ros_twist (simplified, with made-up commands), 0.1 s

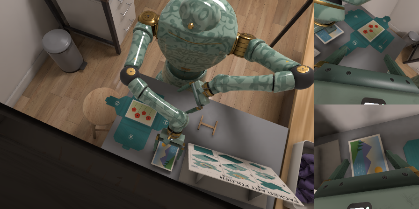R 708 6 31, 64 -6 -77, -9 -100 0, 110. L 458 24 115, 36 -68 -64, -89 -46 0, 110. Base. Camera 850 -17 1075, -33 -8 -94, -26 97 1

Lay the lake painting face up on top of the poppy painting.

right_twist: {linear: {x: 0.000, y: 0.000, z: 0.000}, angular: {x: 0.00, y: 0.00, z: 0.00}}
right_gripper: {position: 0.110}
left_twist: {linear: {x: 0.000, y: 0.000, z: 0.000}, angular: {x: 0.00, y: 0.00, z: 0.00}}
left_gripper: {position: 0.110}
cmd_vel: {linear: {x: 0.000, y: 0.000}, angular: {z: 0.00}}
